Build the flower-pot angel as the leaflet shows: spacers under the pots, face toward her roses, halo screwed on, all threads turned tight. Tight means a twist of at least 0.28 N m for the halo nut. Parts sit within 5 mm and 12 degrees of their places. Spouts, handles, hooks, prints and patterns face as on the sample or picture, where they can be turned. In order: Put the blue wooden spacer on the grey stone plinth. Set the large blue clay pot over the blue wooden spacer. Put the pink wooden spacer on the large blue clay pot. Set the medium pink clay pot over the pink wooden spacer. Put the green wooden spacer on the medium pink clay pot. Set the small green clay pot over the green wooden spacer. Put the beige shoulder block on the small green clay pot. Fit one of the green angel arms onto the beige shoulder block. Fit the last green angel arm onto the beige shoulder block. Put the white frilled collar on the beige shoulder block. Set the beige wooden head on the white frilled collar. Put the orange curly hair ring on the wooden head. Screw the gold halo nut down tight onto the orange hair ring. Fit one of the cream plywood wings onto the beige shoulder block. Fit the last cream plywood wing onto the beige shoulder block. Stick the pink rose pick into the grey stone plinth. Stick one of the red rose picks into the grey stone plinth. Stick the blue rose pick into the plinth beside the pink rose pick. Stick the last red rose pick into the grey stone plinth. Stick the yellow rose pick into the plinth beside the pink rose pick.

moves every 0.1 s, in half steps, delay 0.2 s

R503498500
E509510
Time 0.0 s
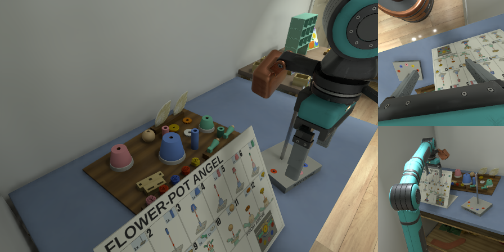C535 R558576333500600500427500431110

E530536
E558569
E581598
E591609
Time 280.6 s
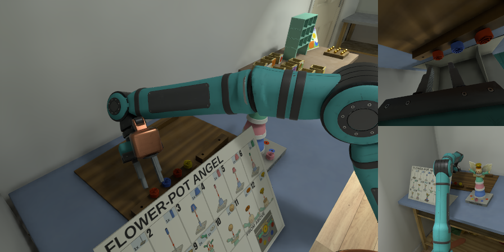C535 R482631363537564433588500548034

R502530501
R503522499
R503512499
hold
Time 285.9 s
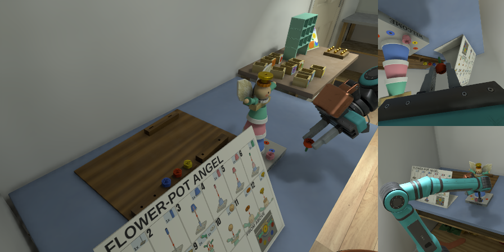C535 R588613391426563476531500405024

R471558621502508501500
R473554615502508501500
R472550607500506500500
R473544584500506500500
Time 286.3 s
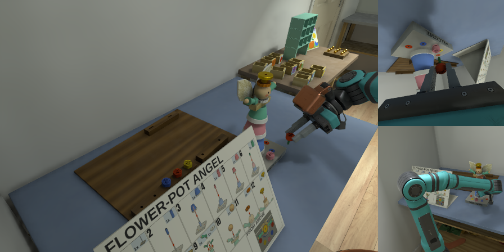C535 R584622410426564479527500404024

R475538558
R473528526
R474522506502502500500
R480514497
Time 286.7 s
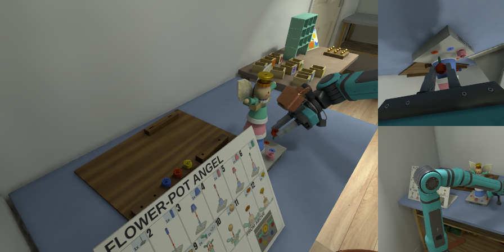C535 R579630424425564481524499403024

hold
hold
hold
hold
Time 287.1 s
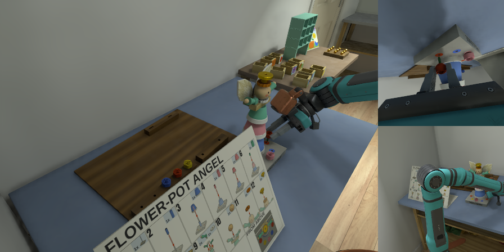C535 R576633425425564482523500403024

hold
R499498496
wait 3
R499504498
R499510498
R499514498
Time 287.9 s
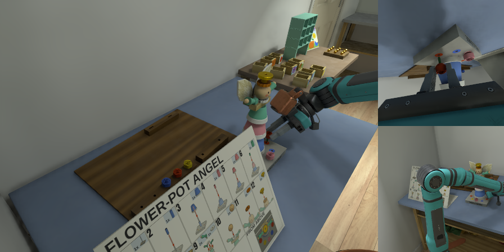C535 R576633424425564482523500403024

R499514498
R500514498
R500516498
R500516498
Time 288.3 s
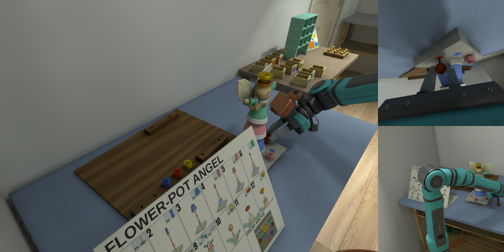C535 R575635424425564482523500403024

R500516498
R500510498
hold
hold
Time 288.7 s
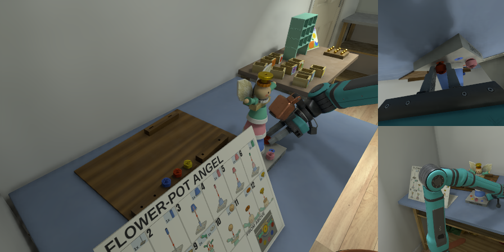C535 R576639424425564482523500403024

R500500498500500498510
R500500498500500498507
hold
hold
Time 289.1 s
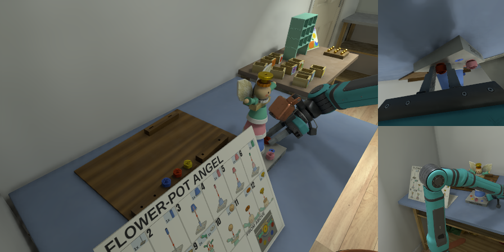C535 R576639424425564482523500403031

R500490498
R500476498
R509462496
R522454495
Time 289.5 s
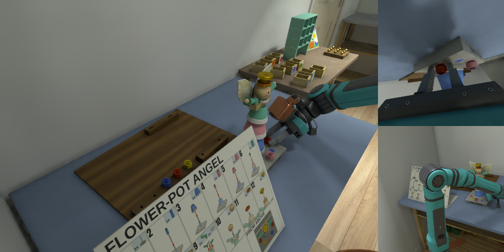C535 R576638424425564482523500403031

R531446481
R532436458
R529424431
R527416410
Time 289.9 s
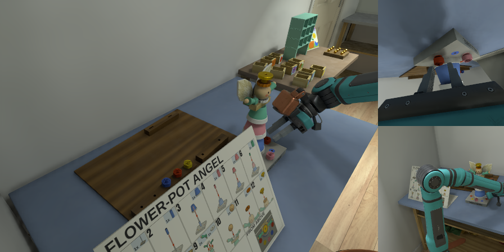C535 R579631423425564482523500403031

R525410401500498498507
R522406398
R509404399501498494500
R493404402503496488500
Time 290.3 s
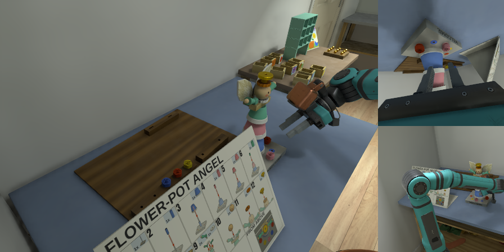C535 R584616408426564482523500403038

R473406407507494481500
R455410415508494475500
R441416423511492472500
R431422434510492470500
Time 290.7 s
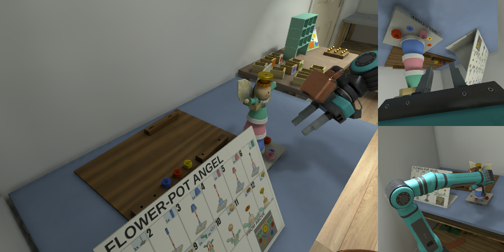C535 R581598389433572483526501403038

R423428441510492470500
R417432449511492468500
R413434450512490466500
R408432452513490464500
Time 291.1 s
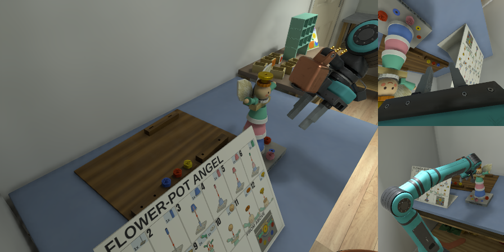C535 R568585378449585485530502405038

R405434451512490464500
R398438451513490462500
R393452454513490460500
R387474460516488459500
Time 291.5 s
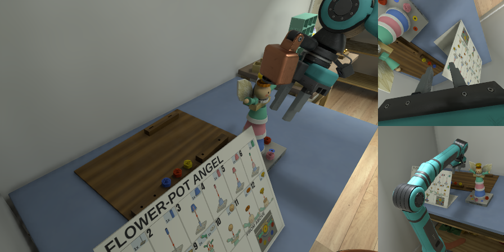C535 R551574370471595490536502407038

R385502468517488459500
R389534481517490461500
R396562492514492465500
R406586502512492470500
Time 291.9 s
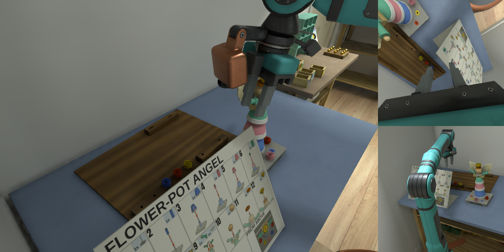C535 R531573365496600499543501410038

R417600511511494477500
R425606516510494480500
R430608518512494481500
R429610519510494481500
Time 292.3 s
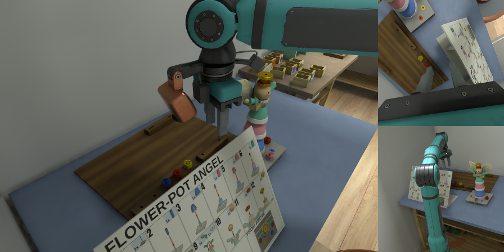C535 R515589366512599507546500411038

R429610519510494481500
R429610521511494481500
R432608519510494483500
R436600516510494483500
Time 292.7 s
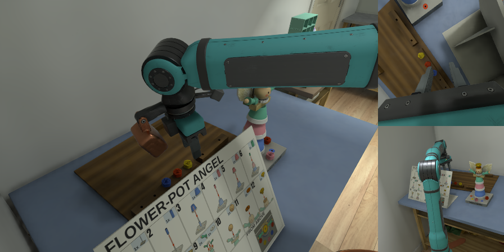C535 R502609369524596514549500413038

R443588515509496484500
R456568511509496489500
R470548508506498494500
R485524505502498497500
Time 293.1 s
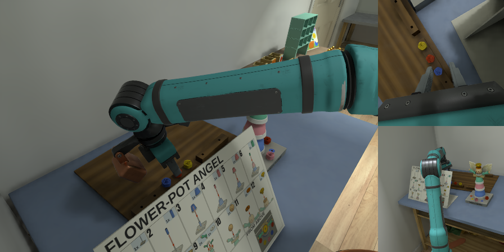C535 R492626372533592520552499414038

hold
hold
R503496499
hold
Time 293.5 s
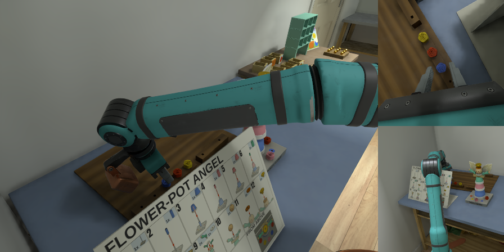C535 R489629373535591521553499415038

hold
hold
R504496500
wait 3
R502500501
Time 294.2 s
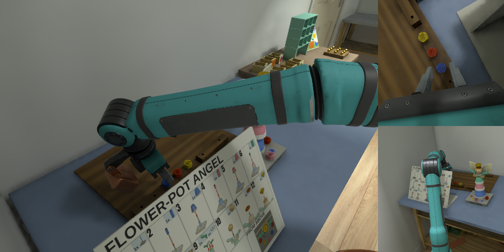C535 R490629373535591521553499415038

R500508500
R499520502
R497528501
R500532500
R501528498
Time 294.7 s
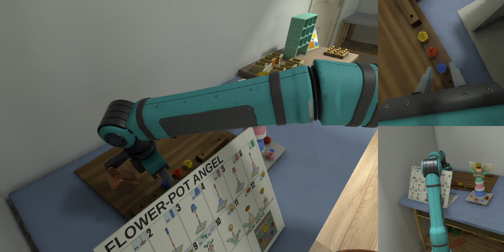C535 R489632373535591521553499415038

R503522499
R503512499
hold
hold
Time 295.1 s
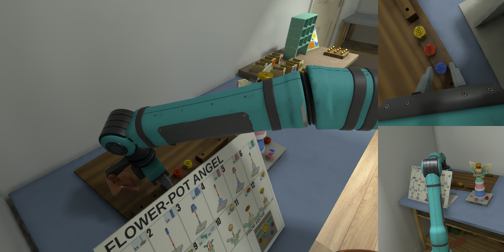C535 R489637373535591521553499415038

R502498501502500501494
hold
R502496501500500500494
R503496499
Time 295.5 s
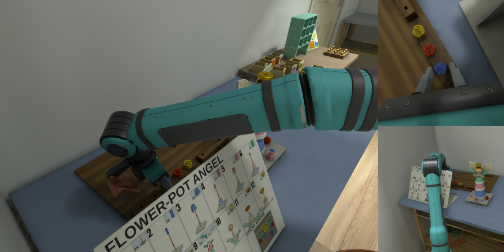C535 R489637373535591521553500415032

R503496499500500500494
hold
hold
hold
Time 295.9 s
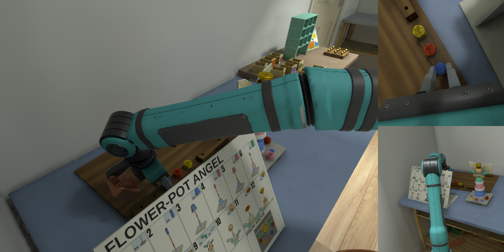C535 R489637373535591521553500415024

R502480501499500502494
R502462501
R504444500
R509440501500498500500
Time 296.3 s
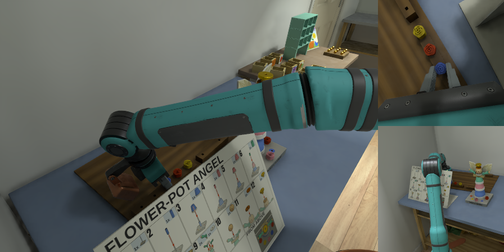C535 R489634373534592521553500415024

R525434506500492500500
R544426513500484500500
R564414519500478500500
R576404523500474500500
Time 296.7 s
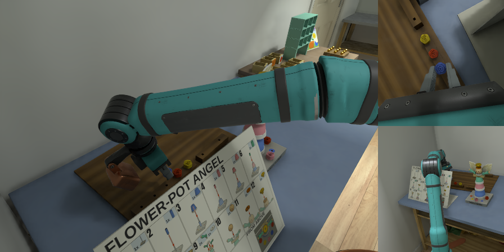C535 R493622374533592523558500418024

R583400526501470498500
R586398527501470498500
R585396527501470498500
R584396525500470500500
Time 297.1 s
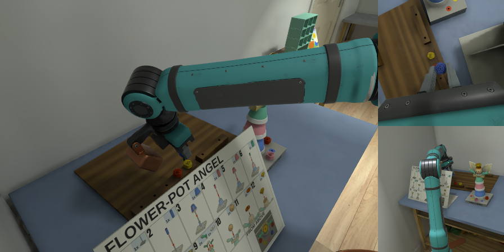C535 R506607378529591528570500428024

R587398525500468500500
R590404525500468500500
R598412525500464500500
R605424524502462499500
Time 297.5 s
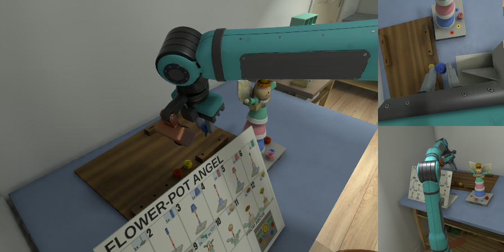C535 R522588383522592533583500445024

R616442524502460499500
R622464520501458502500
R627494517500456500500
R625522514500456500500
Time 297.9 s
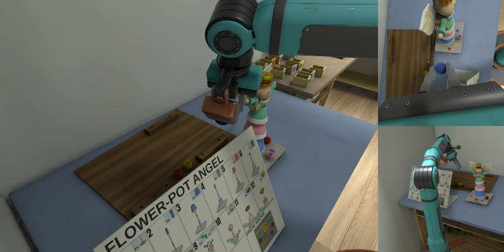C535 R539579387515591538593500464024

R616548517500458500500
R608566522500460500500
R594580531500462500500
R582590538502464500500
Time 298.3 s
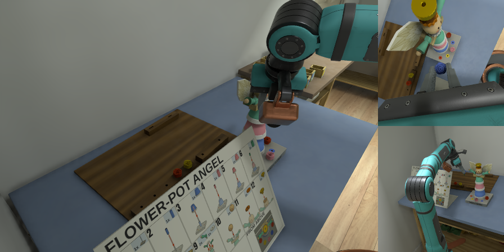C535 R560586390504592540599500490024

R566598547500468500500
R553604553500472500500
R540608559500474500500
R532608562502476500500
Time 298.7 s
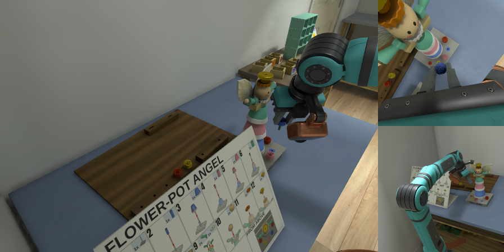C535 R573603398496592540599500510024

R526602558502478500500
R523594553500482500500
R516576540500486500500
R509560531500492500500
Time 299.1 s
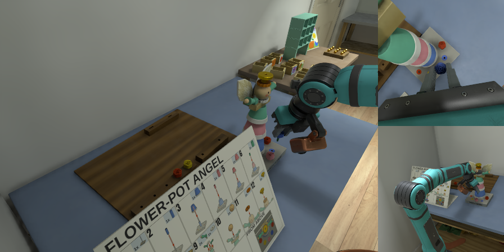C535 R578622408490591539597500524024

R501546519
R496534513500498500500
R494520507
hold
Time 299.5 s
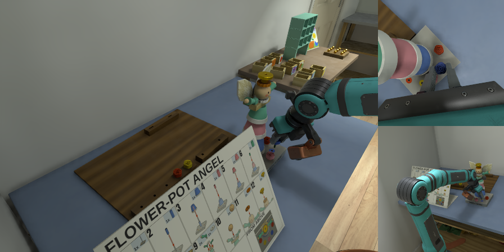C535 R578632413489591539596500528024

hold
R501498498
hold
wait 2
R501498498
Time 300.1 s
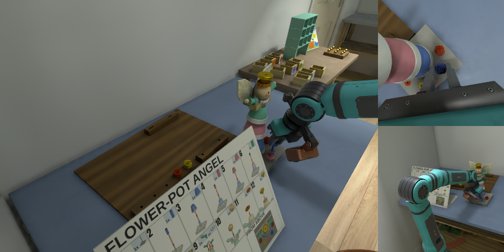C535 R578633413489592539596500528024

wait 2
R501504498
R501510498
R501514498
R501514498
R501514498
R501516498
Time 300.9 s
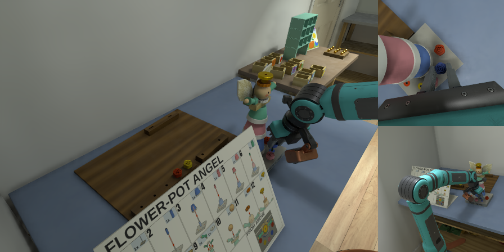C535 R578635413489591539596500528024

R501516498
R501516498
hold
hold
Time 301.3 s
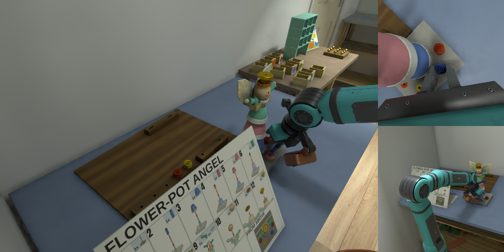C535 R578638413489591539596500528024

R502502499
hold
hold
R501502498501500498510
R501502498501500498507
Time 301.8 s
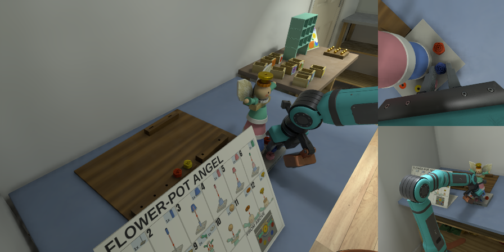C535 R578639413488591539596500528024

hold
hold
R502490499
R502476499
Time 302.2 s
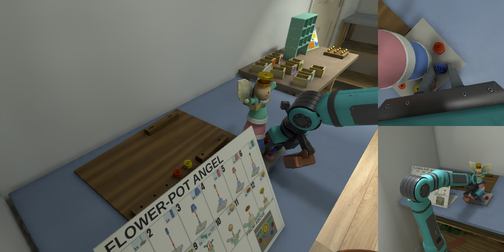C535 R578639413489591539596499528031

R502460494
R502450486499502502500
R500442473500506500500
R494432457500510500500
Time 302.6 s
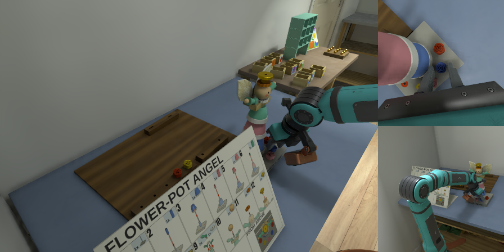C535 R578633412489591539596500528031

R488422440500516500500
R483412425502522501500
R476404418502526500507
R475402413502528500500
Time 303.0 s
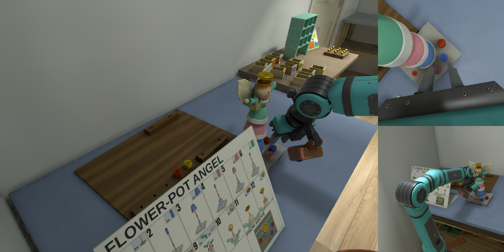C535 R576621403492591540598499520031

R467400418500528500500
R459400421500530500500
R447402428500532500500
R436406434502532500500
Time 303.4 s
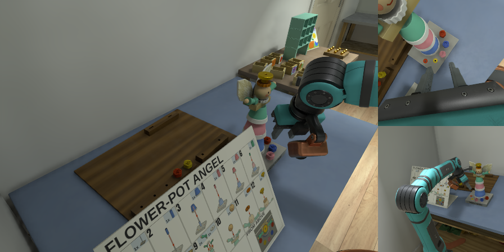C535 R570604389500591542600499503038

R423410442502534500500
R412414450502534500500
R402420460502536500500
R397426468502536500500
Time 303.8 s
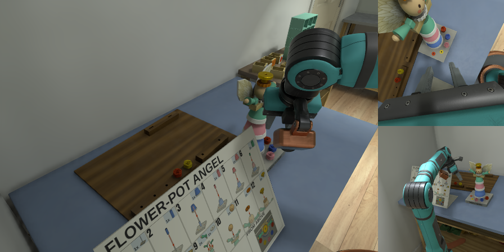C535 R558588378508590542598499482038

R392442476502538500500
R389462483502542499500
R392488490502544499500
R398516496502546499500
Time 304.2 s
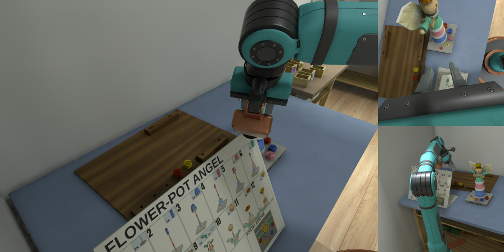C535 R540577373518590540592499460038

R410540504502546499500
R419562509502546499500
R429580514502546499500
R436596517502546499500
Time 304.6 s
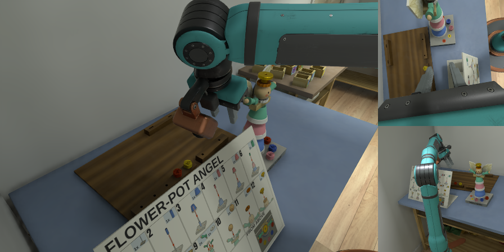C535 R522582373529589535577499436038

R442608520501546499500
R443614521501544499500
R444614522501544498500
R444614522501544498500
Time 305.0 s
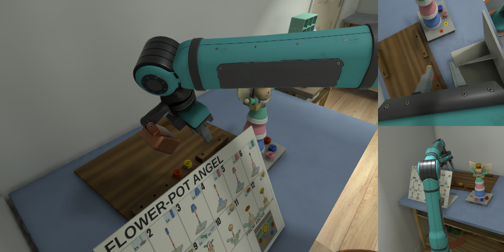C535 R511601377539588526556499417038

R447608520501544498500
R451600518501540498500
R459582515500532500500
R469560510502524501500
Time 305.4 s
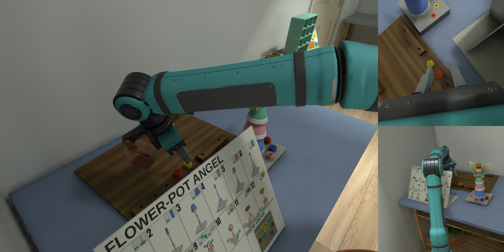C535 R501620380546588515532499405038

R481536507502516501500
R491516502
hold
hold
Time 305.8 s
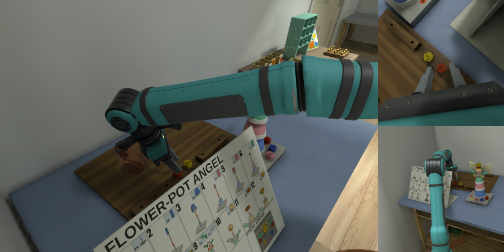C535 R496629382548587510521500402038

hold
hold
hold
R504496501
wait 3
R502508500
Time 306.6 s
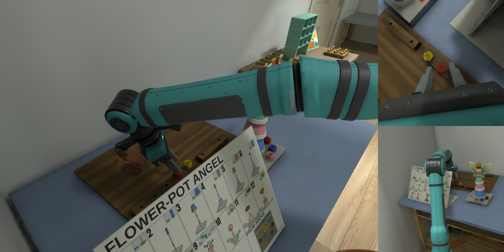C535 R497629382548587510521500402038

R500522502
R500532502
R500536500
R502530500
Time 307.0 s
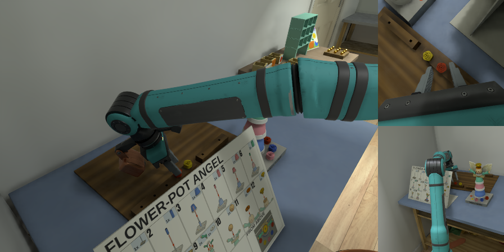C535 R496633382548587510521500402038

R502524498
R502512500
hold
R502498500
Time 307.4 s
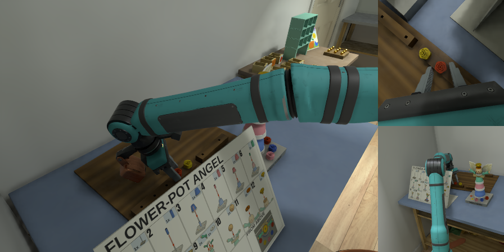C535 R496638382548587510521500402038

R502498500500500502494
hold
R502498500500500500494
hold
